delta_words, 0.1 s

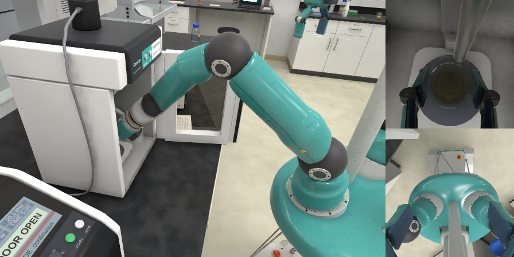R 351 178 801, 0 100 0, 83 0 55, 96. L -256 516 686, -71 69 10, 13 0 99, 52. Camera 1444, 3 54 84, 100 -5 0

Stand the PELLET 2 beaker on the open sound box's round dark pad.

R right 0 L right 0 close 9
